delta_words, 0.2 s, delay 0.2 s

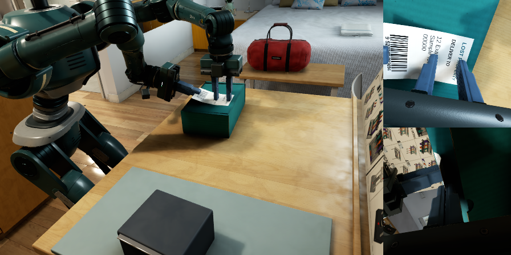R -15 358 816, 89 30 -33, -27 95 12, 0. L 63 361 781, 1 100 1, 93 -1 -37, 28. Base. Camera 450, -4 51 86, 100 8 0

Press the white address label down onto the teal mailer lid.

R up 1 open 11 L down 4 tipaway 0 close 1 B500500500
